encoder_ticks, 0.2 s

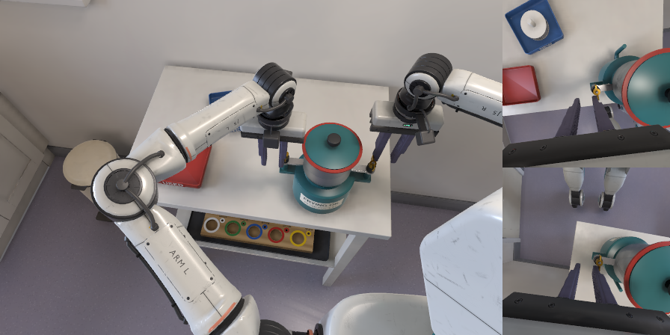R joints 112 6 -106 69 -64 86 -118, 505 -5 169, -1 0 -100, 5 100 0, 30. L joints 121 47 -115 97 -70 86 42, 474 257 169, 1 0 -100, -5 -100 0, 30. Torso joints 354. Base. Camera 49 233 890, 48 9 -87, 10 -99 -5
3324,2115,843,2837,1317,3030,708,30,3429,2582,741,3152,1254,3031,2524,30,354,0,0,2048

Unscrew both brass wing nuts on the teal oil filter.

3322,2087,848,2818,1316,3029,720,30,3421,2554,749,3146,1264,3028,2543,30,354,0,0,2048
